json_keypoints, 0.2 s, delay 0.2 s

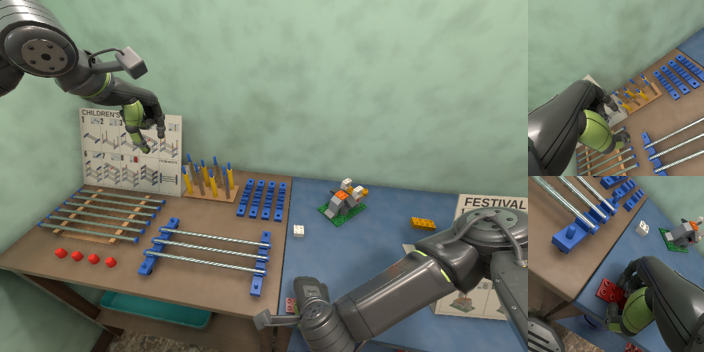R 316 -39 -2, -2 1 -100, 100 9 -2, 15, tips 17 25 107, 17 67 108, 6 43 69, -10 40 61, -21 40 55. L 454 311 363, 0 0 -100, -100 1 0, 25, tips 15 -19 125, 15 -75 125, 6 -44 74, -10 -40 67, -21 -39 59. Base. Camera 106 16 597, 75 13 -65, 17 -99 0
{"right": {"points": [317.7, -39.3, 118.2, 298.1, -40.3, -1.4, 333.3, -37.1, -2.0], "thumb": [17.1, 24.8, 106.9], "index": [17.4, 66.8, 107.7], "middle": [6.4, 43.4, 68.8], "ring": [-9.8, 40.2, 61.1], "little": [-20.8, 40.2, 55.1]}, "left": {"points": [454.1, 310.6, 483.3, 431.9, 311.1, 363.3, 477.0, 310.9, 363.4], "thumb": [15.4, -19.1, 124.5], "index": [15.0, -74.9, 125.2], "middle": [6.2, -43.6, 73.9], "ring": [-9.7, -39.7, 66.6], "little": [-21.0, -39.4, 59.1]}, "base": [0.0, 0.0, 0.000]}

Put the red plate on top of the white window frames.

{"right": {"points": [321.2, -40.3, 144.0, 309.0, -40.5, 24.2, 329.7, -38.7, 23.9], "thumb": [17.6, 34.7, 102.9], "index": [19.4, 54.8, 102.5], "middle": [6.4, 43.4, 64.4], "ring": [-9.8, 41.1, 57.1], "little": [-21.1, 40.9, 52.3]}, "left": {"points": [453.9, 310.7, 483.4, 431.5, 311.3, 363.3, 476.9, 311.0, 363.4], "thumb": [15.3, -19.1, 124.6], "index": [15.7, -74.7, 125.2], "middle": [6.2, -43.9, 74.1], "ring": [-9.6, -39.9, 67.1], "little": [-20.8, -39.4, 59.2]}}
